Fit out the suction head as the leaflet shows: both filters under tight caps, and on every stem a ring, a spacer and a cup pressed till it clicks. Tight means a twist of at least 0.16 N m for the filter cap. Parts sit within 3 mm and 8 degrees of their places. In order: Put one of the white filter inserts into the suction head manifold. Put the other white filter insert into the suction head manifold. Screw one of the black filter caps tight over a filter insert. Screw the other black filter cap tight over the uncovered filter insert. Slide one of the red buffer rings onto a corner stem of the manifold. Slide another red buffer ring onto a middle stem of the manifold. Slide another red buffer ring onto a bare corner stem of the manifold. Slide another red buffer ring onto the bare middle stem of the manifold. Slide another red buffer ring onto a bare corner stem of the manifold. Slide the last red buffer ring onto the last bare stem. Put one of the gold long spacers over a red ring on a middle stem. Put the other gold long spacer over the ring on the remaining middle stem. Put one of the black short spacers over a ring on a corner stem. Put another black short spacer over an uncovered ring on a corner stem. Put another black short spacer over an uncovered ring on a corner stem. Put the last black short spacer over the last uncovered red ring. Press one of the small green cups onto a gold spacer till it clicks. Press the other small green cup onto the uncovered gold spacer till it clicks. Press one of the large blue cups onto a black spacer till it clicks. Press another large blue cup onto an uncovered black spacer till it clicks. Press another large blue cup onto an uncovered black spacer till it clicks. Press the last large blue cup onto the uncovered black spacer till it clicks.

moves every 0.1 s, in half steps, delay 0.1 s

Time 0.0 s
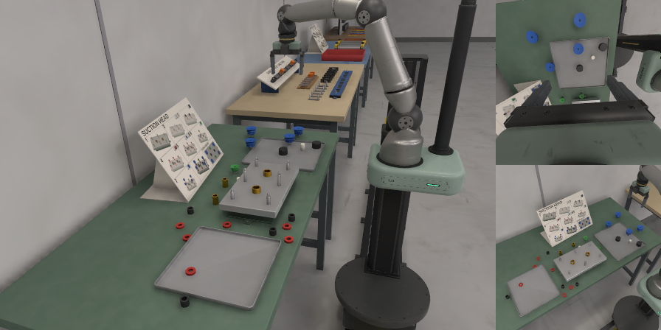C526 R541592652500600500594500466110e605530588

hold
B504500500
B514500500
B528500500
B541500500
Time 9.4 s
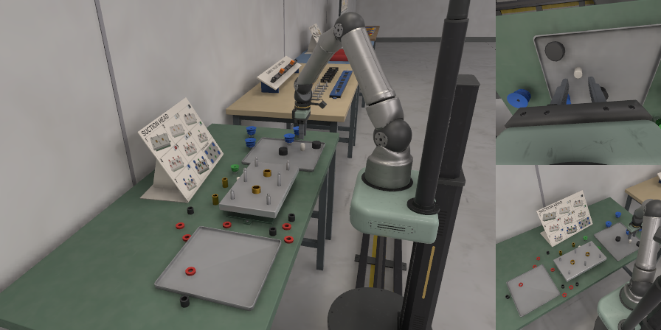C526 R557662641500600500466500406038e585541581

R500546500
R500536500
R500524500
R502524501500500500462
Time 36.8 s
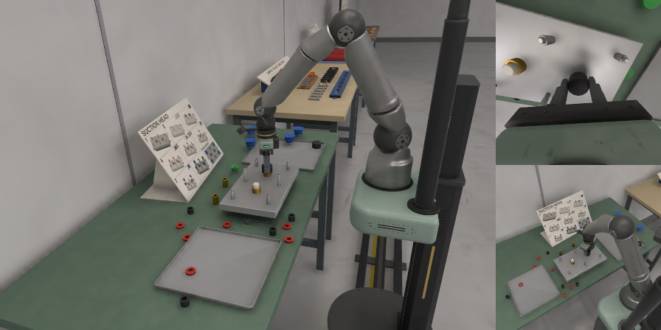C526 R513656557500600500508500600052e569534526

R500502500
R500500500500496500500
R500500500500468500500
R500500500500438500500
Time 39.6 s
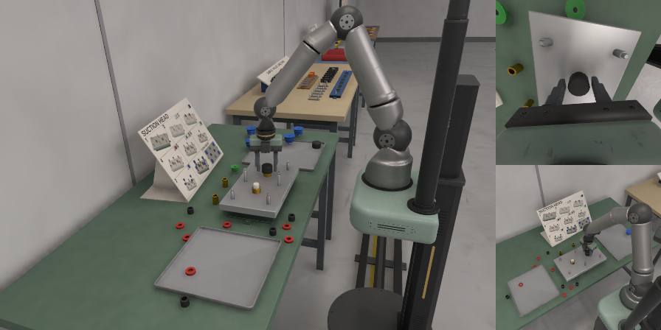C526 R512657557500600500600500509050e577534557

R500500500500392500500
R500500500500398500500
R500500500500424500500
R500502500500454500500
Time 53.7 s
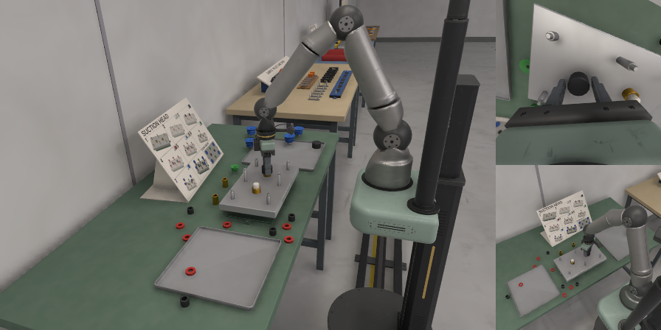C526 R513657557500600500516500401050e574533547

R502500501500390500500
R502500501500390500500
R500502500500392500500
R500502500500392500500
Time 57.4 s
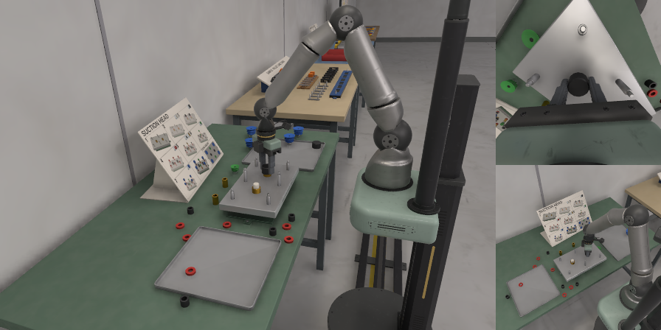C526 R513657557500600500547500412039e574533549

R497500500502608501500
R497500500500608500500
R497500500500604500500
R497500500500590500500
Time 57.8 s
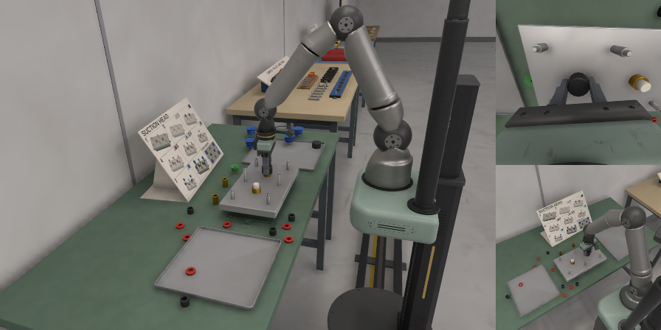C526 R513657557500600500458500409039e573533543

R499500502500576500500
R498500503500562500500
R498500503500550500500
R498500503500542500500
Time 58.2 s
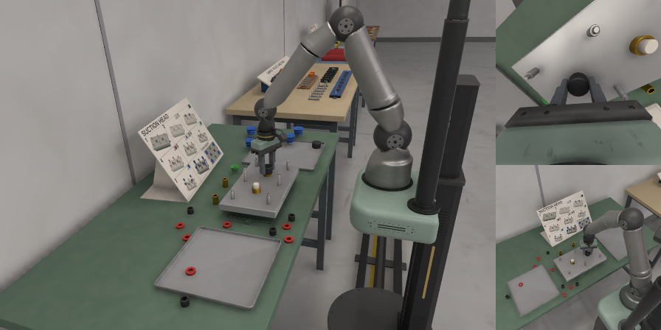C526 R513658557500600500424500435039e573533541

R499500502500536500500
R500500500500526500500
R501500498500518500500
hold
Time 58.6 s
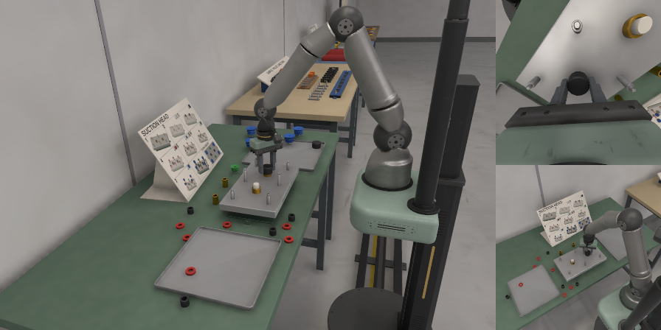C526 R513657557500600500412500453039e572533540

hold
R500500500500502500515
R500500500500502500513
hold
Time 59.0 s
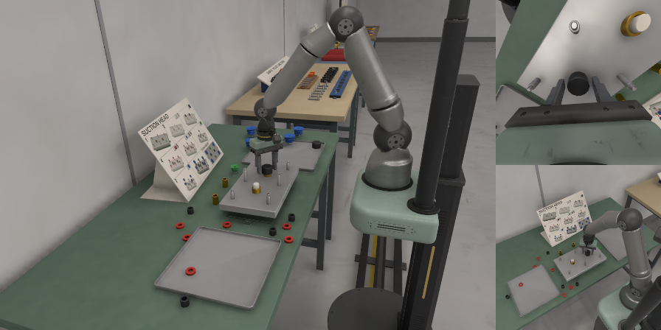C526 R513657557500600500411500455052e572533539

R500500500500502500500
R500498500
R500488500
R500474500
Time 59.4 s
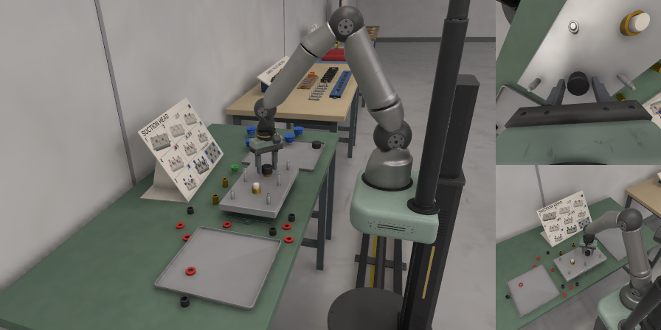C526 R513657557500600500410500456052e572533539

R500450500
R504434505500498500500
R520444530500492500500
R539470558500486500500
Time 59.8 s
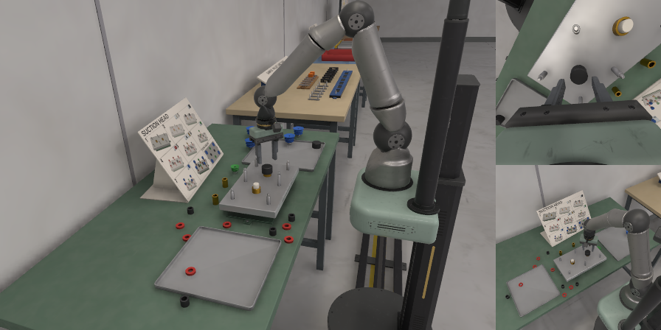C526 R513646558500600500411500455052e579530538

R553494576500484500500
R556508581500482500500
R557514584501482498500
R556516585501480498500
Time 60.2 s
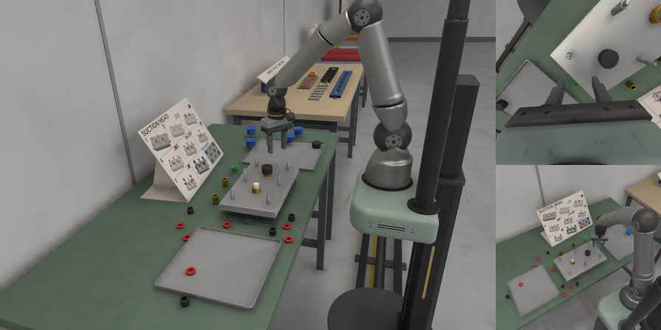C526 R526645577500600500418500442052e586528543

R558516585500478500500
R558516585500478500500
R556516585500478500500
R556516585501478498500
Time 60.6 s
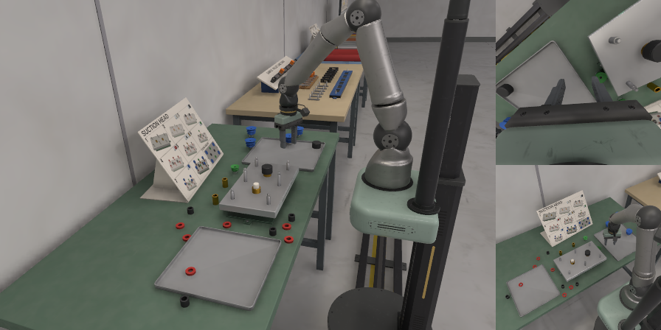C526 R537648594500600500428499431052e587528548

R558516585501478498500
R557516584500476500500
R557518584500476500500
R557516584500478500500
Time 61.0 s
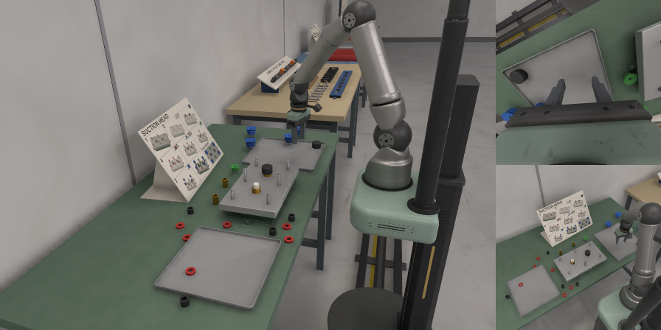C526 R551652615500600499443499418052e586531560

R557516584500478500500
R557516587503480500500
R558518585503482500500
R556518581500484500500
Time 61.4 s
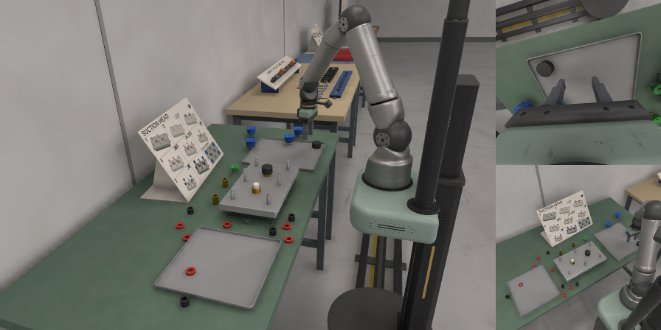C526 R564656634500600500456500410052e587535572

R550522576500484500500
R541526564503484500500
R523524535503490500500
R509520512
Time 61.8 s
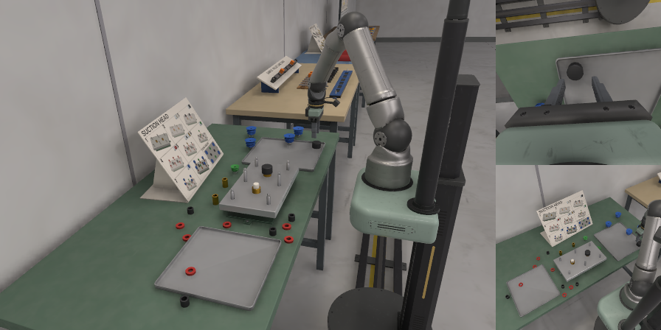C526 R573661647500600500466500406052e588540581

R502514501500500500500
R500508500
hold
hold
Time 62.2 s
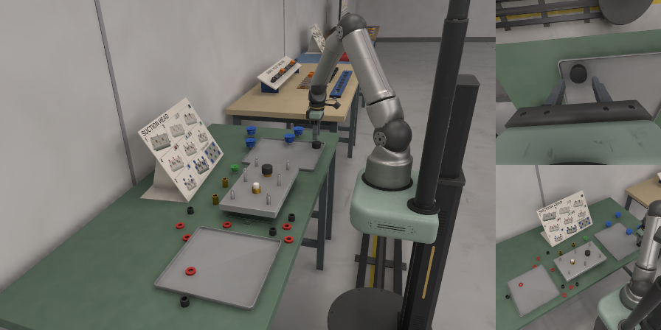C526 R573663647500600500466500406052e588542584

hold
R500508500
R501518498
R501528498
R501534498
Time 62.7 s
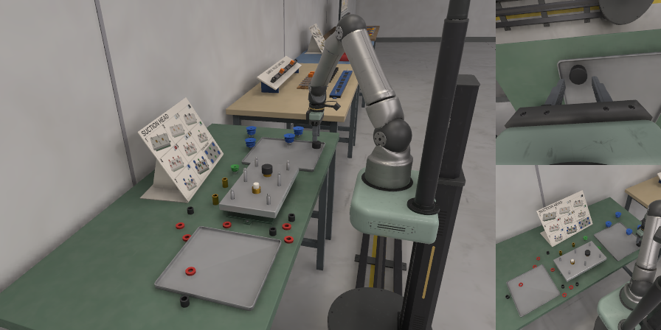C526 R573666647500600500466500406052e588543586

R501534498
R501528498
R500520500
R500512500
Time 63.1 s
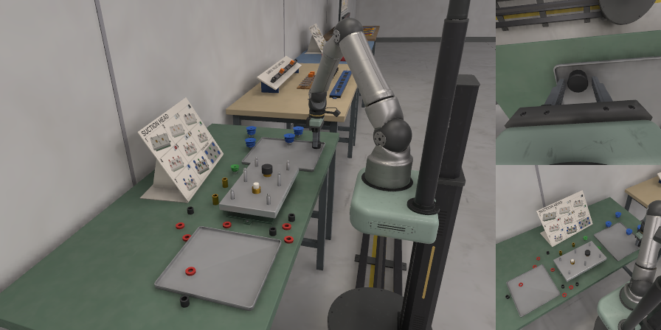C526 R573672647500600500466500406052e587546589

R502506501
hold
hold
R500500500500500500460
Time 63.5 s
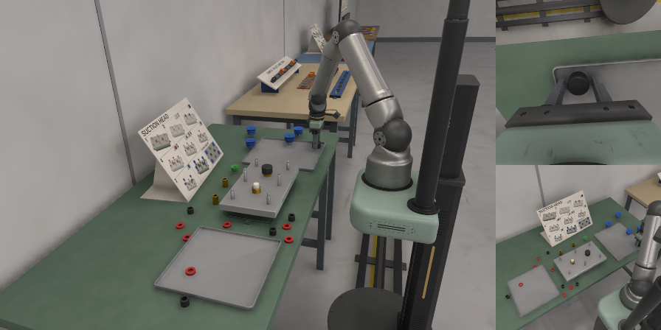C526 R573674647500600500466500406052e586546590

R500500500500500500460
R500500500500500500460
R500500500500500500490
R500500500500500500490
R500500500500500500490
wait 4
R500486500
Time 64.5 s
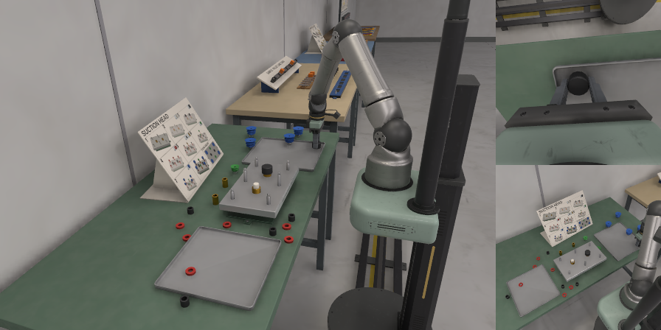C526 R573674647500600500466500406039e586546590

R498472496500498500500
R489454481500490500500
R476440462500482500500
R463442439500474500500
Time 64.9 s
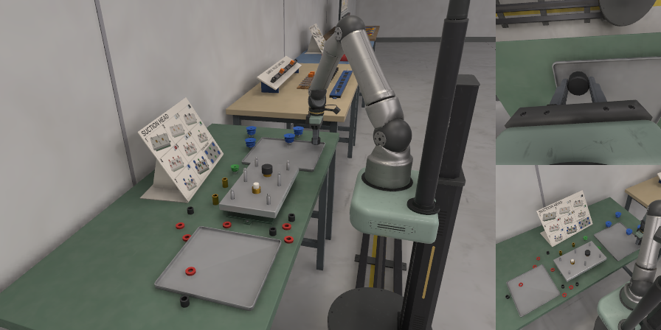C526 R571665643500600500473500404039e588541582

R453456424498470499500
R447470414498468499500
R445476410500468500500
R445478410500468500500
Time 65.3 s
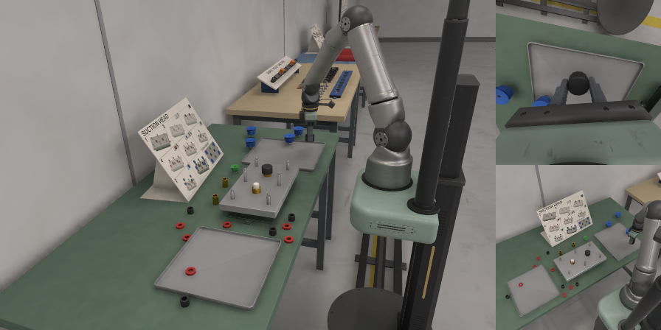C526 R561657627500600500494500400039e589535572

R445480410500468500500
R445482410497466500500
R445482410497466500500
R445482410500466500500
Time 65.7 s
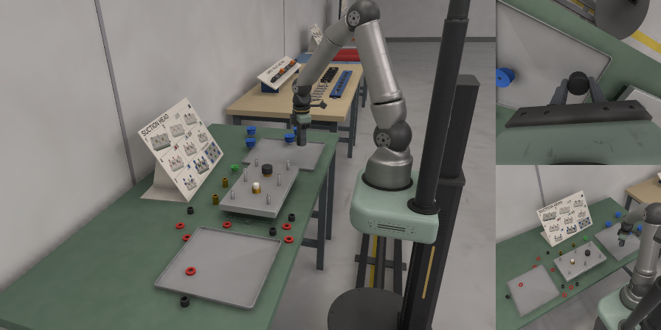C526 R549653607500600500519500402039e590530560

R446480409500466500500
R445480410500466500500
R447482411498466499500
R445480410497466500500
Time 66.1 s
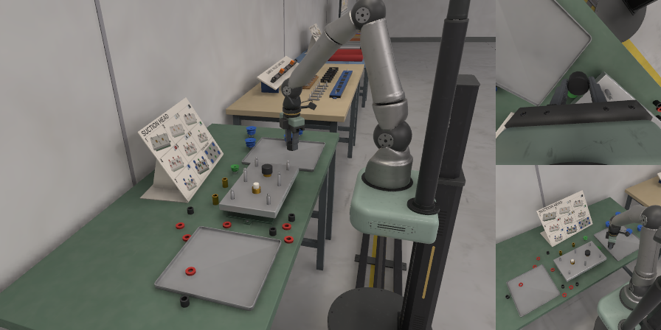C526 R536648584501600500547500412039e591527549

R445480410499466502500
R445480410500466500500
R445482410500466500500
R445482410499466502500
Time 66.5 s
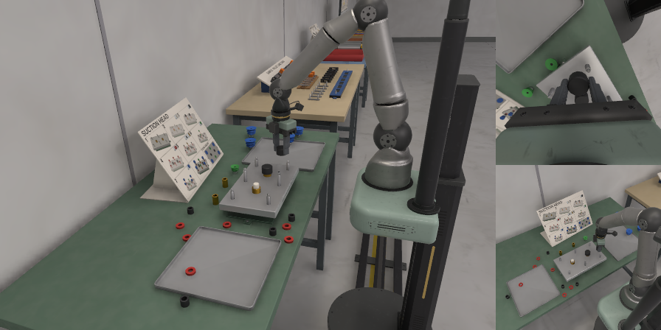C526 R524644564501600500568500427039e590527544

R445482410499466502500
R445480410498468499500
R445482410498468499500
R445490410499468502500
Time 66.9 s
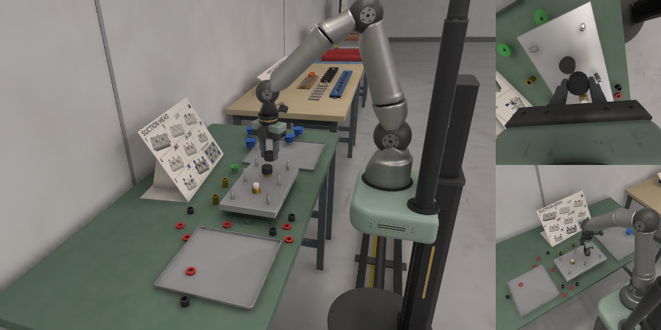C526 R514640547501600500583499444039e587527542

R448500413499468502500
R456522429500474500500
R469542449500480500500
R482542474499488502500
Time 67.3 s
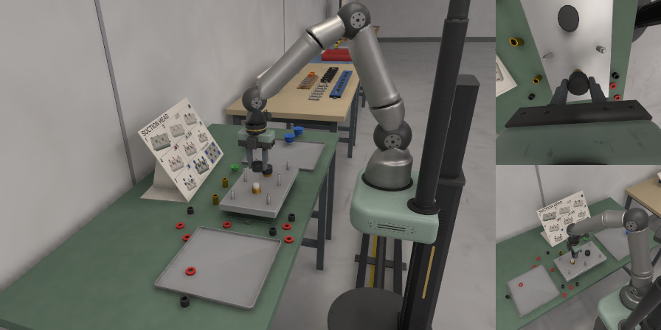C526 R503644529501600500594499465039e574532541

R494528491
R500516500
R502508501
hold
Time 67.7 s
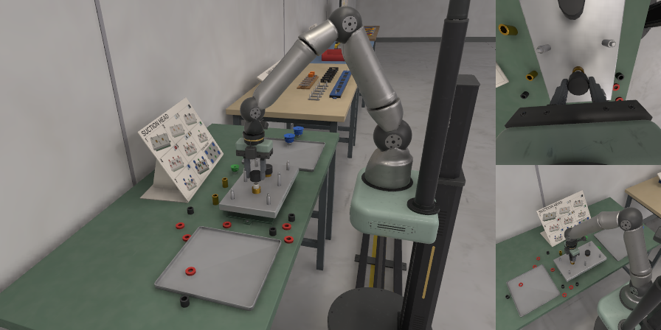C526 R502648527500600500594500466039e571533541

R500500500
hold
hold
R500506500
R500514500
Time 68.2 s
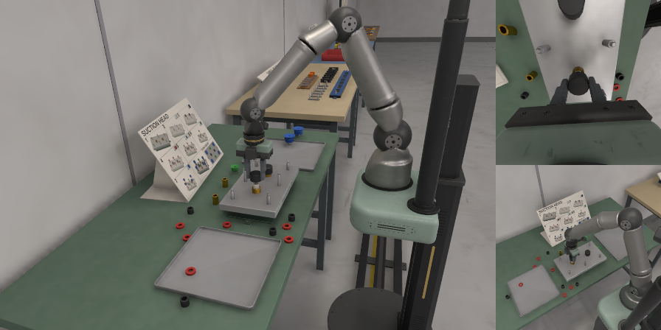C526 R502649527500600500594500466039e571533541

R500522500
R500526500
R500524500
R502518501
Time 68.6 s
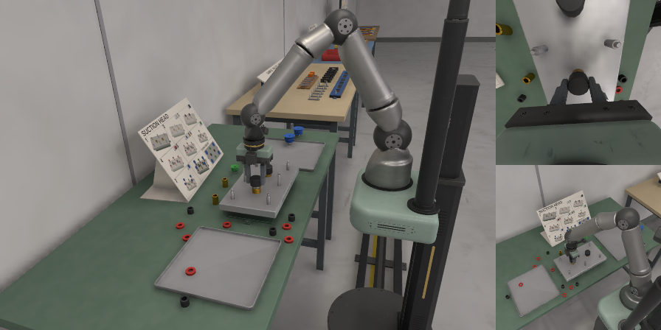C526 R502654527500600500594500466039e569535542

R502512501
R500510500
R500506500
hold
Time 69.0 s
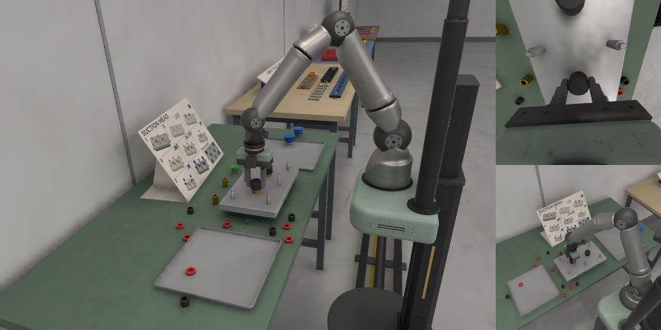C526 R502656527500600500594500466039e567536542

hold
R500502500500532500500
R500502500500564500500
R500502500501588498500
R500502500501602498500
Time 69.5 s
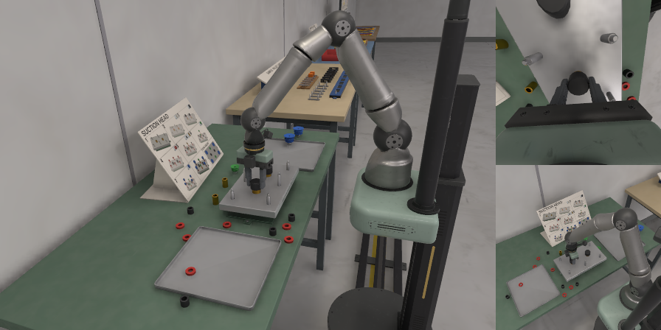C526 R502656527500600500584500445039e567535540

R500504500500608500500
R500504500500610500500
R500504500501612498500
R500504500500612500500
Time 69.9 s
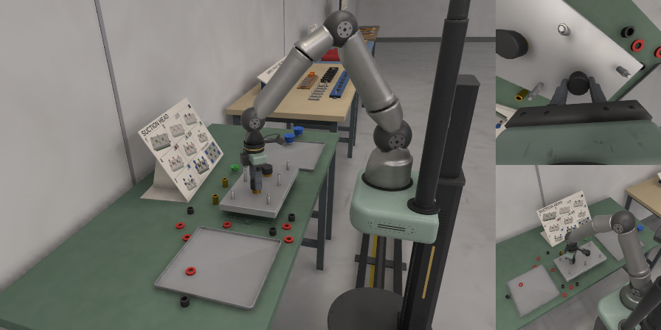C526 R502656528500600500519500402039e567535534

R502504501500610500500
R502504501500610500500
R502504501500610500500
R500504500500610497500
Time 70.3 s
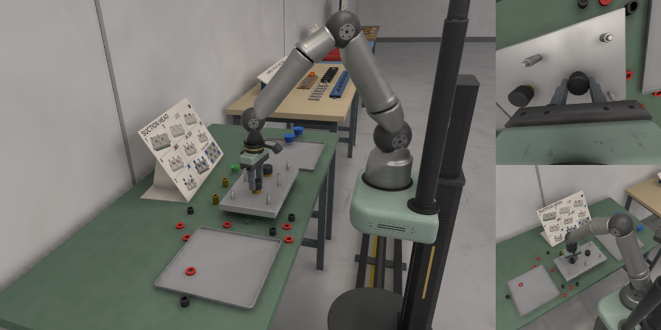C526 R502656528500600500432500426039e567535528

R500504500498610499500
R500504500500612500500
R502504501501612498500
R502504501500610500500
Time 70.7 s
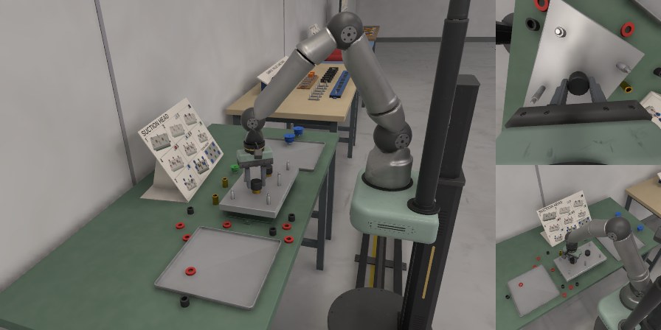C526 R502656528500600500400500501039e568535522

R500504500500610500500
R500504500501610498500
R500504500501612498500
R500504500500606500500
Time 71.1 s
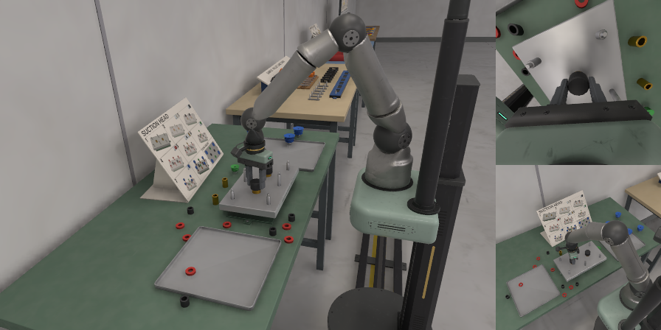C526 R502656528500600500426500567039e568536517

R500504500500578500500
R500504500500548497514
R500504500498524499511
R500502500500508500500
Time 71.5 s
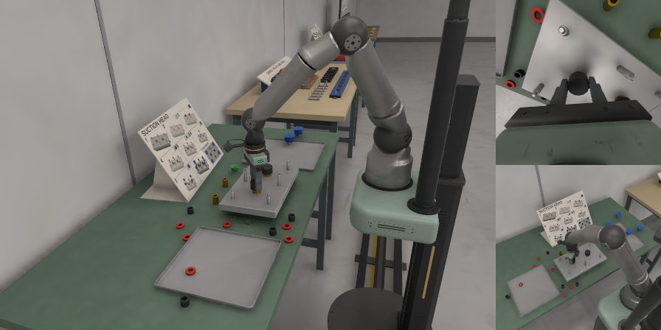C526 R502657528501600500478500598053e567538512

hold
R500498500500494500500
R500500500500468500500
R500500500500440500500
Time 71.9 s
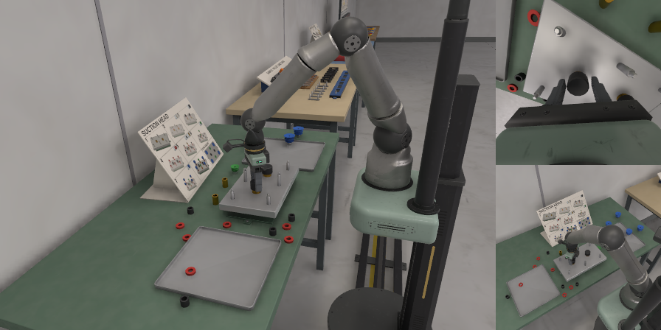C526 R502657528500600500478500597050e568537512

R500500500500416500500
R500500500500398500500
R500500500500392500500
R500500500497392500500
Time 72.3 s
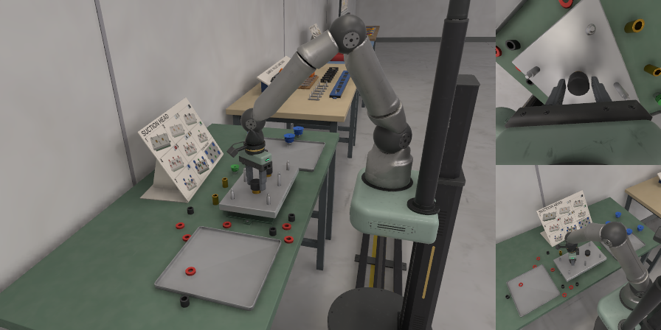C526 R502657528500600500419500559050e567536519

R500500500497390500500
R500500500500390500500
R500500500500392500500
R500500500500392500500
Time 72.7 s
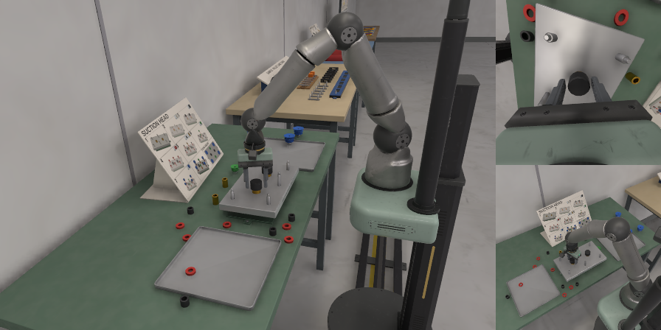C526 R502657528500600500401500490050e567535523

R500500500500392500500
R500500500500392500500
R499500502500390500500
R500500500498390499500
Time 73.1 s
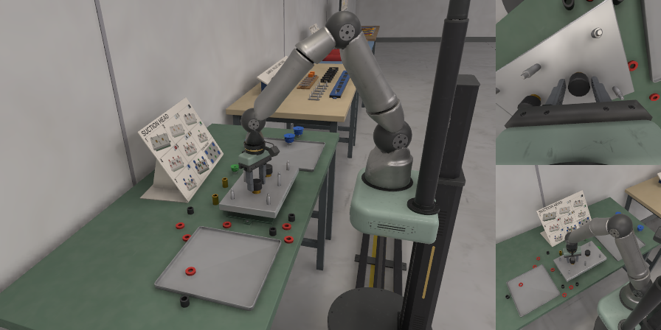C526 R502657528500600500449500414050e567535531

R498500499498392499500
R500500500500392500500
R500500500499390502500
R500500500499390502500
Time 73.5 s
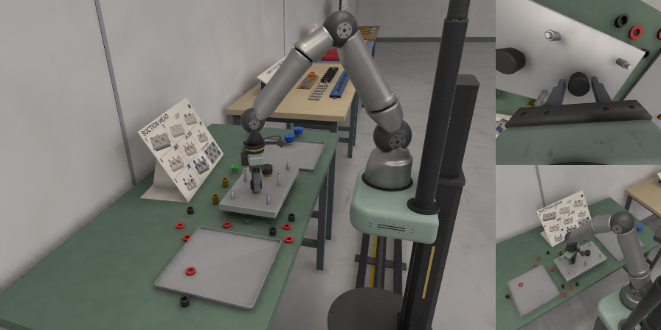C526 R502657528501600500519500402050e567535535

R500500500500392500500
R500500500500392500500
R500500500500392500500
R500500500500392500500
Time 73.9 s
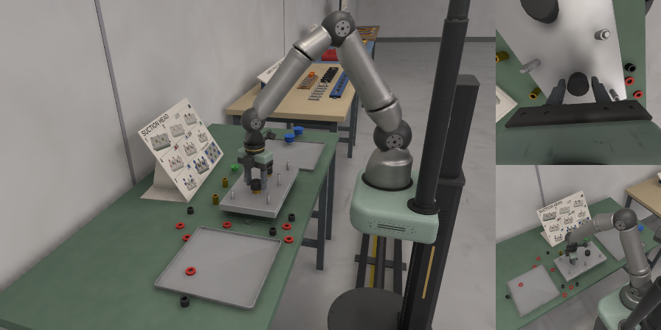C526 R502657528500600500586500449050e567536541

R500500500500390500500
R500500500500390500500
R500500500500392500500
R500500500500392500500
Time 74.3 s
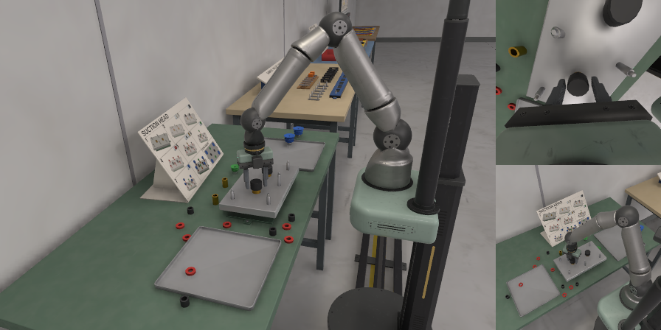C526 R502657528500600500592500539050e566537549

R500500500500392500500
R500500500497396500500
R500502500497422500500
R500500503500454500500
